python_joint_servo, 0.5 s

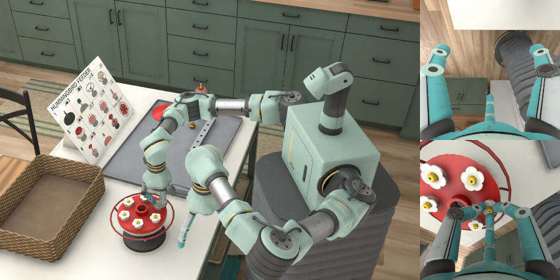R joints 78 32 -77 97 -141 121 37, 515 -154 148, 1 0 -100, -97 26 -1, 15, tips 0 -16 147, 14 7 146, -13 7 146. L joints 109 35 -86 111 -112 121 -54, 427 144 325, 0 0 -100, 0 -100 0, 142, tips 0 82 147, 71 -41 147, -71 -41 147. Torso joints 385. Base. Camera 632 1031 1362, -19 -76 -63, -97 23 1
right.servo_j([1.367, 0.566, -1.337, 1.694, -2.455, 2.108, 0.639])
right.gripper.move(0.015)
right.move_thumb(0.000, -0.016, 0.147)
right.move_index(0.014, 0.007, 0.146)
right.move_middle(-0.013, 0.007, 0.146)
left.servo_j([1.900, 0.620, -1.504, 1.937, -1.954, 2.118, -0.947])
left.gripper.move(0.142)
left.move_thumb(0.000, 0.082, 0.147)
left.move_index(0.071, -0.041, 0.147)
left.move_middle(-0.071, -0.041, 0.147)
torso.move(0.385)
base.move(0.000, 0.000, 0.000)

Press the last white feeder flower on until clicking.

right.servo_j([1.455, 0.553, -1.353, 1.612, -2.411, 2.144, 0.562])
right.move_thumb(0.000, -0.016, 0.146)
right.move_index(0.013, 0.009, 0.147)
right.move_middle(-0.014, 0.008, 0.147)
left.servo_j([1.902, 0.621, -1.502, 1.942, -1.953, 2.119, -0.944])
